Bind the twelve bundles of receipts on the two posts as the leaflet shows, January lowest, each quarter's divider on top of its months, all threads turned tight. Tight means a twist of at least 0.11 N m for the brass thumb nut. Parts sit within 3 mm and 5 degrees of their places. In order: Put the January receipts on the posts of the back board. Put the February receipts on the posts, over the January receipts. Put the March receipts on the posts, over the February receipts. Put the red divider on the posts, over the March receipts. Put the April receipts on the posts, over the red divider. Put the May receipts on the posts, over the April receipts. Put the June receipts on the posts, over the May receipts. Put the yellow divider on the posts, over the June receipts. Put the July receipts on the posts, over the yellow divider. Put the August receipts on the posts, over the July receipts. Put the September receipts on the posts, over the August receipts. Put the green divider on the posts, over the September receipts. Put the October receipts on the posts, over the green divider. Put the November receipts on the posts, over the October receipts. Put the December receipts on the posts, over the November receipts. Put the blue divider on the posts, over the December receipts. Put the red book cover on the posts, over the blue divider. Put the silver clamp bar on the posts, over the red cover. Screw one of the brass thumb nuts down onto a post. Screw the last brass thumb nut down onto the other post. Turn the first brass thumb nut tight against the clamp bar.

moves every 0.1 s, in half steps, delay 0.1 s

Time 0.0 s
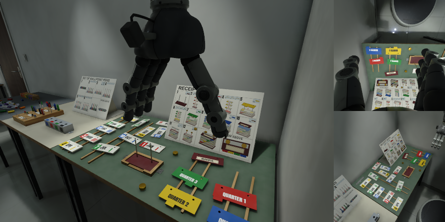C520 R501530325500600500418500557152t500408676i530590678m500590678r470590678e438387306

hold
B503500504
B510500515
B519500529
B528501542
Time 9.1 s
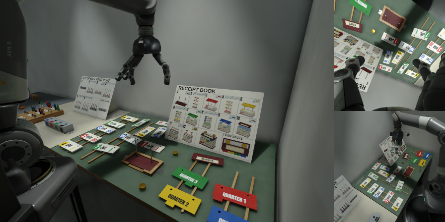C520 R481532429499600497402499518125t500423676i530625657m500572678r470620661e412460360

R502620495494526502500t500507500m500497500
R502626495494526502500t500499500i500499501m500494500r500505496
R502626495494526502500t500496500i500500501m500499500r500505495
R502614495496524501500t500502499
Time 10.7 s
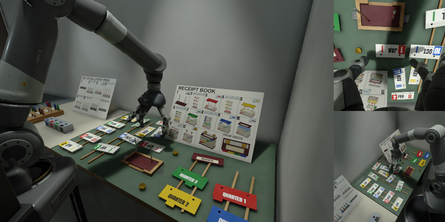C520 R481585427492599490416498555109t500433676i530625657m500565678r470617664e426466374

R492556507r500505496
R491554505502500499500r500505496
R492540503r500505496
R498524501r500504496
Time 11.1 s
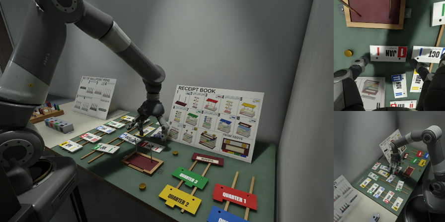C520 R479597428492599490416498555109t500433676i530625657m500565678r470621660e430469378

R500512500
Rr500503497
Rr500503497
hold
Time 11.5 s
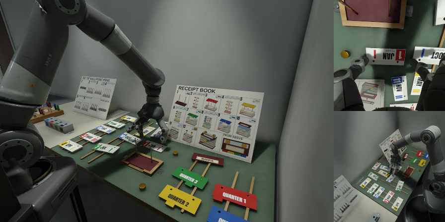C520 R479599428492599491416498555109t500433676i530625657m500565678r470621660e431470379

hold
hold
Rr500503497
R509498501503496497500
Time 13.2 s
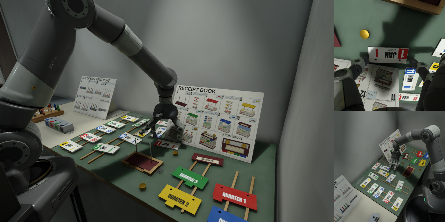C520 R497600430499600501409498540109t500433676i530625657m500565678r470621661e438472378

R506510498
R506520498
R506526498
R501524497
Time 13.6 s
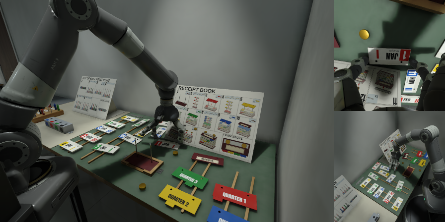C520 R498603430499600501409498540109t500433676i530625657m500565678r470623658e439473378

R499520498
R500510500
hold
hold
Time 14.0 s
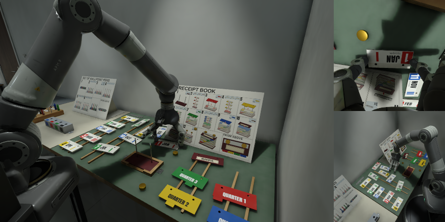C520 R499606429499600501409498540109t500433676i530625657m500565678r470623658e441475380

Rm500491500r500501499
Rm500488500
Rm500487500
R500502500t500504501i500499501m500497501
Rt500507501i500495504m500494501r500499500
Rt500508501i500493506m500493501r500497502
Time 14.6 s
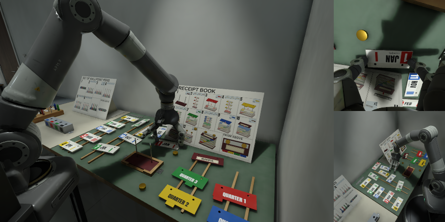C520 R499606430498600501409498540105t500432676i530625657m500560678r470622659e441475379

Rt500510500i500493506m500489500r500496503
Rt500510500i500492506m500487500r500498502
Rt500510500i500492506m500486500r500499501
Rt500510500i500492506m500485499r500499500
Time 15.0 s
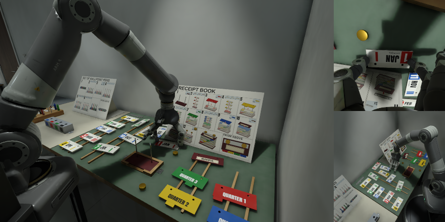C520 R499606430499600501409499540099t500437676i530617663m500559678r470614666e441475379

Rt500510500i500492505m500484499r500498502
Rt500511500i500493504m500483499r500497502
Rt500512500i500495503m500481499r500493504
Rt500513500i500493504m500479498
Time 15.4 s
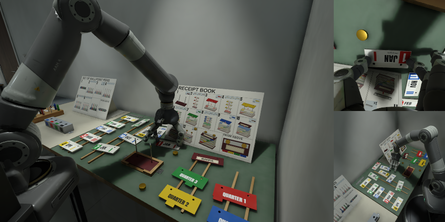C520 R498606430499600501409499540092t500440676i530607670m500556678r470612667e441475379

Ri500493504r500493504
R502496499r500492504
R501484497500502500500i500496502r500492504
R499462498500504500500
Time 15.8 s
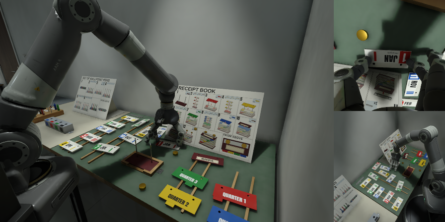C520 R499606430499600501409499540092t500441676i530600674m500556678r470604672e441475379

R495436498500504500500i500497501r500494503
R491416493500506500500
R486406484498508501500
R475412473499508503500i500498501
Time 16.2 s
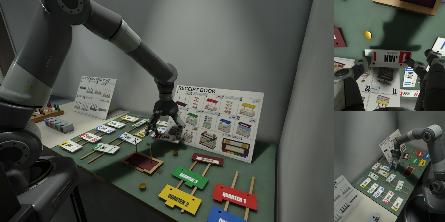C520 R498593429499600501410499544093t500440676i530596676m500556678r470596676e434470375

R461430459499508503500
R449452442498508501500
R436470430498508501500
R436482430499506503500
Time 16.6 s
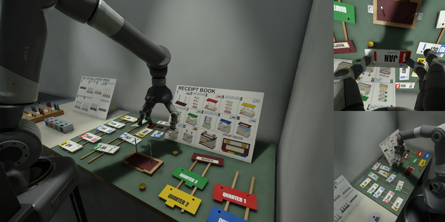C520 R489577420499600501413499549094t500439676i530594677m500556678r470595676e421462364

R444490442499506503500
R462498461498506501500
R479502478
R490504489499502503500
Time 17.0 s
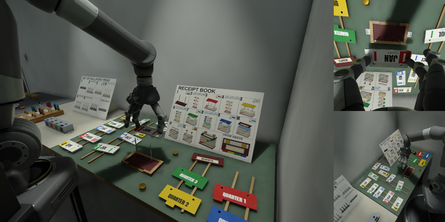C520 R478574407499600501415499553094t500439676i530594677m500556678r470595676e408458354

hold
hold
hold
R494502489
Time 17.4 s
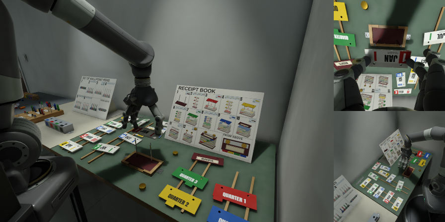C520 R476574406498600501416498554094t500439676i530594677m500556678r470595676e408458353

R488506479
R479508467
R475512460
R478510463
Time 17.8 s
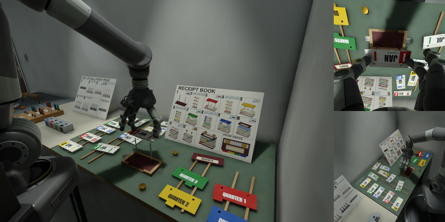C520 R474576401498600501416498554094t500439676i530594677m500556678r470595676e405458351

R484506474498500501500
R491504488
R499502496
hold
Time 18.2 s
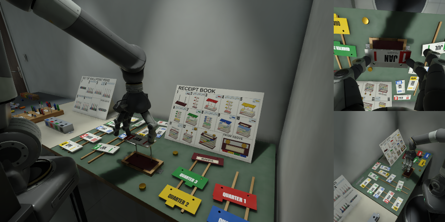C520 R470577395498600500416498554094t500439676i530594677m500556678r470595676e401458348

R500500500
hold
R498502501499500498500
R500504500500500496500
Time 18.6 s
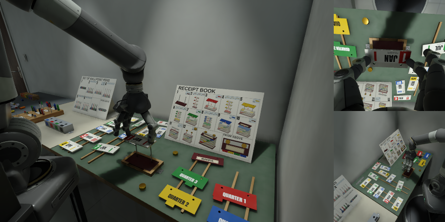C520 R470578395498600500416498554094t500439676i530594677m500556678r470595676e401458348

R500506500
R500506500
R500508500
R500508500
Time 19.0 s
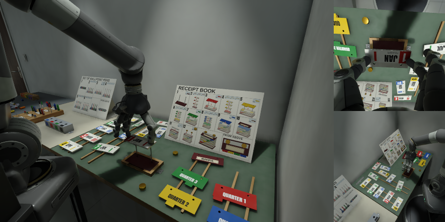C520 R470579395500600500416500554094t500439676i530594677m500556678r470595676e401458348

R500508500
R500506500
R500504500
hold
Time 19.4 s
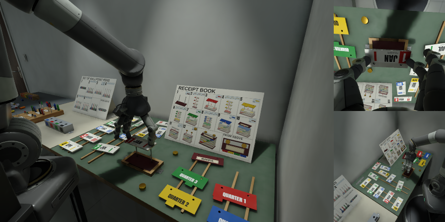C520 R470580395500600500416500554094t500439676i530594677m500556678r470595676e401458348

hold
hold
R500516500
R500536500
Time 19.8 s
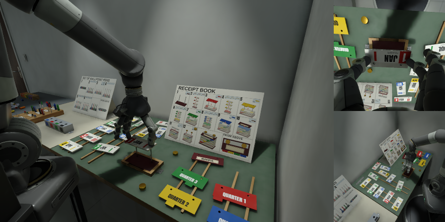C520 R470581395500600500416500554094t500439676i530594677m500556678r470595676e402458349

R500558500
R500570500
R500570500
R500560500
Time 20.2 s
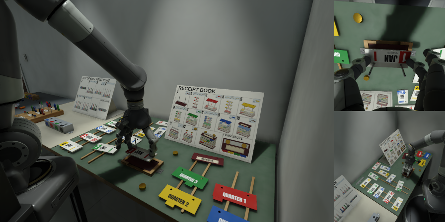C520 R470595395500600500416500554094t500439676i530594677m500556678r470595676e409459354

R499538498
R499520498
hold
hold
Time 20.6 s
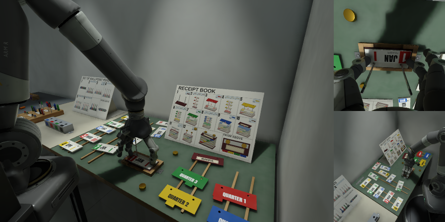C520 R470603395500600500416500554094t500439676i530594677m500556678r470595676e415460358

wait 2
Rt500512499m500484499
R500498500t500504500m500495500
Rt500499500m500501500
R500494500t500498500m500502500
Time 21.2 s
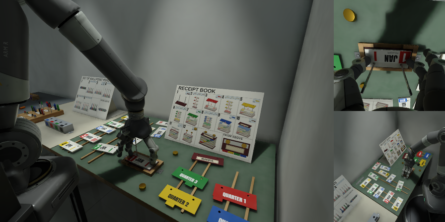C520 R470602395500600500416500554094t500439676i530594677m500556678r470595676e415460358

R500484500
R500468500t500497500i500507497m500505500r500507497
R501442502t500496500i500517491m500508500r500517491
R502420506t500496500i500521487r500517490
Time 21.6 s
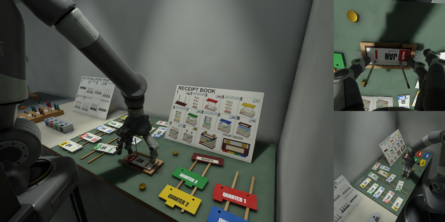C520 R470598395500600500416500554098t500437676i530595676m500558678r470596676e412459356

R511418517t500499500i500520486m500504500r500516490
R523428534i500514490r500513490
R531454561i500509493r500511491
R530482587t500499500i500505496r500505495
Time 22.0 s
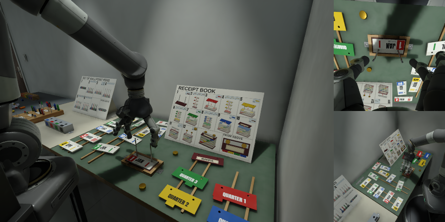C520 R473581399500600501416500554107t500434676i530619662m500565678r470618663e405458351

R520504608r500507494
R509514618i500502498
R503516623e554524561
R499518626
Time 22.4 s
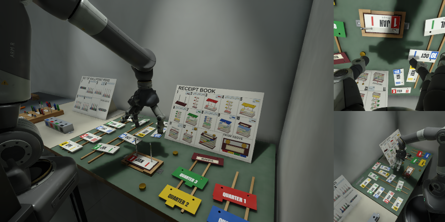C520 R477580422500600500416500554108t500434677i530624658m500565678r470622660e416461363

R497518625
R495516625
R498516627502498499500
R501520623502496499500
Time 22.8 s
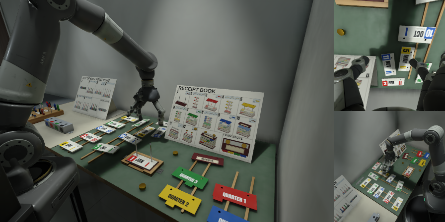C520 R477584449500600499416500554108t500434677i530625657m500565678r470624657e426468379

R513524617502496499500
R531526606503494501500
R554532593504494500500
R570538579504494499500
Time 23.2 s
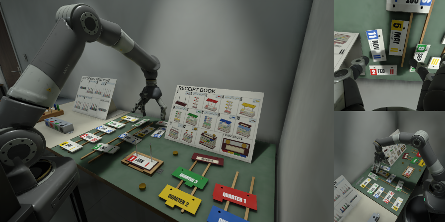C520 R480588475499600499414500551108t500434677i530625657m500565678r470624657e435481397

R565540561502494499500
R553540545502494499500
R534530524504494499500
R519520510
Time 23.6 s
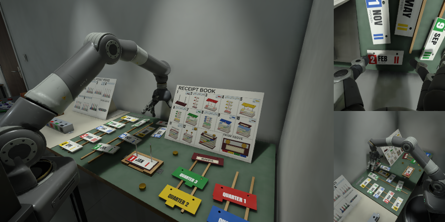C520 R493597490498600499412499548108t500434677i530625657m500565678r470624657e445499409

hold
hold
hold
R504504499
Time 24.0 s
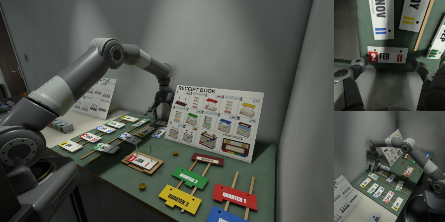C520 R495599491499600500411499546108t500434677i530625657m500565678r470624657e446501410

R505512496
R505520496
R505526496
R503526497
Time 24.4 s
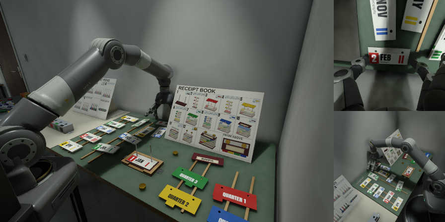C520 R496602490499600501411499546108t500434677i530625657m500565678r470624657e447502410

R500520500
R498510501
hold
Rt500499499
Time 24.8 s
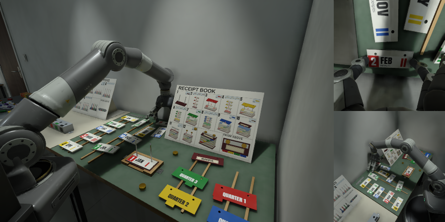C520 R497606490499600501411499546108t500433676i530625657m500565678r470624657e448504411

Rm500496500
Rm500489500
Rm500488500
Rt500502500m500499500
Rt500507501i500498502m500495501r500499501
Rt500509501i500493506m500493501r500496504
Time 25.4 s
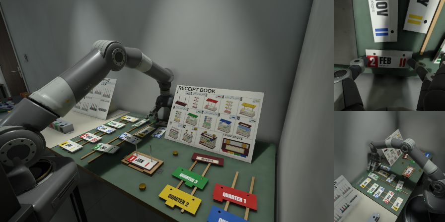C520 R497606490499600501411498546104t500432675i530625657m500559678r470624657e448504411

Rt500510501m500489500r500493505
Rt500510501i500492506m500488500r500493506
Rt500509500i500492506m500486499r500492506
Rt500509500i500492506m500486499r500492506
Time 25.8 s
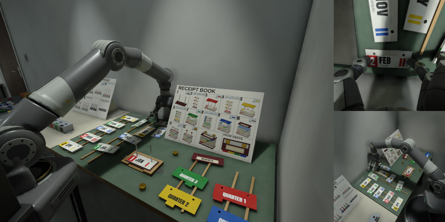C520 R497606490499600501411499546095t500439676i530618663m500557678r470618662e448503411

Rt500510500i500492505m500485499
Rt500512500i500492505m500483499r500493505
Rt500513499i500492505m500481498r500493504
Rt500514499i500492505m500480498r500494504
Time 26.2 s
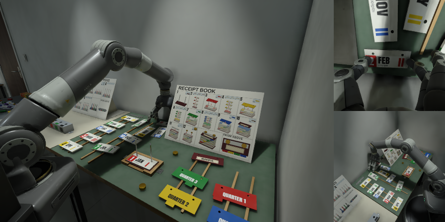C520 R497606490499600501411499546092t500440676i530608669m500556678r470610669e448503411

Ri500492504r500496502
R500502500m500479498r500495503
R499492498i500496502r500496502
R494478496500502500500i500496502r500496502
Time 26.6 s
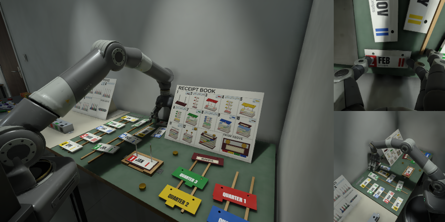C520 R497606490499600501411499546092t500441676i530598675m500556678r470603673e448503411

R483460489500512500500
R470450481500526500500r500497501
R455452472500540500500
R445458461498552501500r500497501
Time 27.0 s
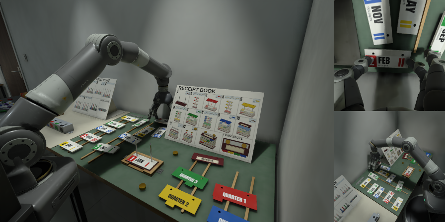C520 R493598488499600501417499555092t500441676i530595676m500556678r470599675e444497408

R443466449498560501500r500497501
R452470439500566500500
R463472428501572502500
R471476421499574503500
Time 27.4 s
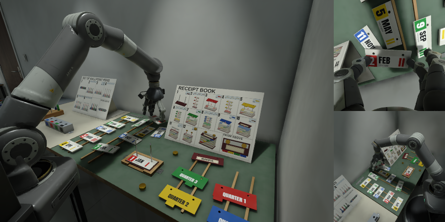C520 R481590477500600502450499587094t500439676i530595676m500557678r470595676e433482399

R476478417498576501500
R480476416498580501500
R482476415498582501500
R482478415498584501500
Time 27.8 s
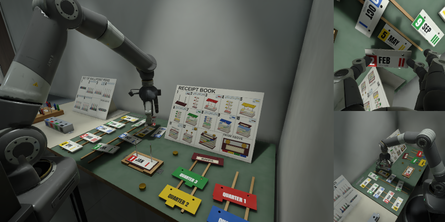C520 R475585458501600502508498600094t500439676i530595676m500557678r470595676e422470387

R482478415499584503500
R482476417499582503500
R484478416498582501500
R486480416496582501500
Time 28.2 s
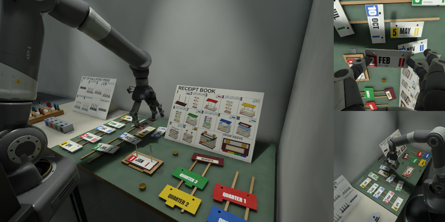C520 R472580439501600502568498574094t500439676i530595676m500557678r470595676e413463373

R493484413496580501500
R500488413498578501500
R504490411498576501500
R506492412498572501500
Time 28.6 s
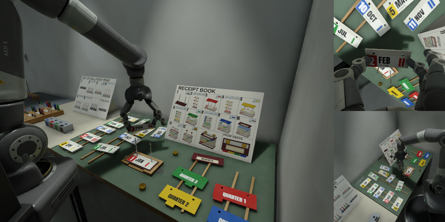C520 R470576420502600500598498519094t500439676i530595676m500557678r470595676e407459359

R508496416498566501500
R507498421498560501500
R506502436498556501500
R505506456498548501500
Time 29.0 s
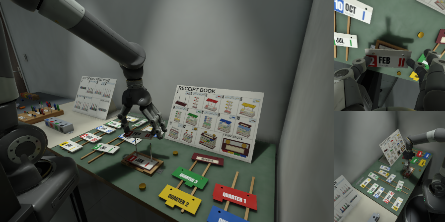C520 R471575401501600500594499467094t500439676i530595676m500557678r470595676e403458347

R504510477498528501500
R503508490
R501504497
R500502500
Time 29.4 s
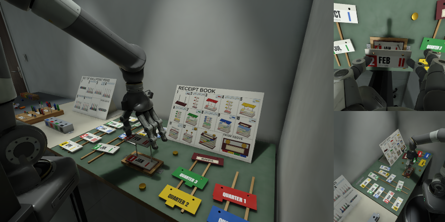C520 R471577394500600499584499446094t500439676i530595676m500557678r470595676e402458345

hold
hold
hold
R500502500
R499506498
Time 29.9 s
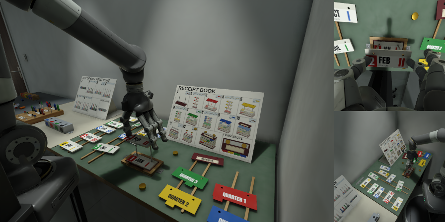C520 R471577394500600499584499446094t500439676i530595676m500557678r470595676e402458346

R499508498
R500508500
R500506500
R500506500
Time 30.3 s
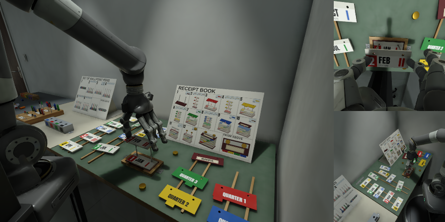C520 R471579394500600499584499446094t500439676i530595676m500557678r470595676e403458346

R500508500
R500508500
hold
hold
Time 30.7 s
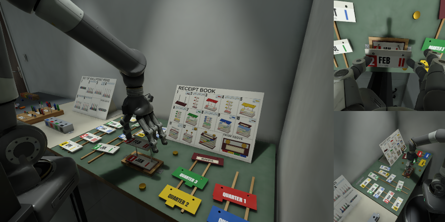C520 R471581394500600499584499446094t500439676i530595676m500557678r470595676e403458347

hold
R500516500
R500534500
R500554500
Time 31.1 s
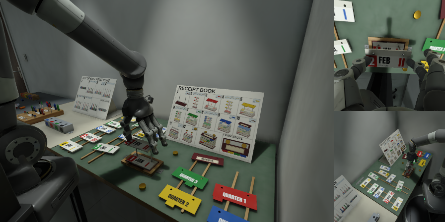C520 R471583394500600499584499446094t500439676i530595676m500557678r470595676e404458348

R500566500
R502566499
R500556500
R500536500
